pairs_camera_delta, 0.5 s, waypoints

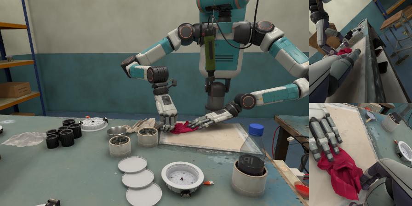R 55 96 835, -10 86 49, 45 48 -75, 35, tips 15 22 122, 21 73 123, 4 72 123, -13 73 120, -28 75 108. L 240 142 894, -28 93 24, 95 23 20, 26, tips 56 -104 74, 26 -140 92, 4 -150 97, -17 -141 92, -40 -120 81. Camera 1148, -1 -96 -30

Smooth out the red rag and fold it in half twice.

R: position x=-1 y=-19 z=-6 rotation rx=-2.9 ry=+4.6 rz=+0.6 grip=-1 thumb thumb_x=+0 thumb_y=+0 thumb_z=+0 index index_x=+0 index_y=-1 index_z=+0 middle middle_x=+0 middle_y=+0 middle_z=+0 ring ring_x=+0 ring_y=+0 ring_z=-1 little little_x=-1 little_y=+0 little_z=+0 | L: position x=+0 y=+2 z=+0 rotation rx=+0.2 ry=+0.0 rz=-0.9 grip=-2 thumb thumb_x=+0 thumb_y=+0 thumb_z=-1 index index_x=+1 index_y=+1 index_z=+0 middle middle_x=+1 middle_y=+5 middle_z=+5 ring ring_x=+0 ring_y=+0 ring_z=+0 little little_x=+0 little_y=+0 little_z=+0
